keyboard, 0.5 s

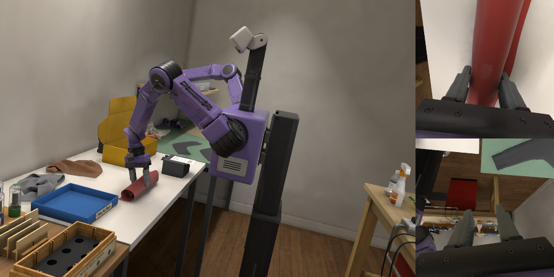R -22 256 1879, 65 75 -11, 1 14 99, 40. L -193 520 1287, 25 97 -6, -93 26 25, 48. Base. Camera 554, 4 22 98, 99 -17 0

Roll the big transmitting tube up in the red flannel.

L> d8 f3 s2 k1 l2 x4
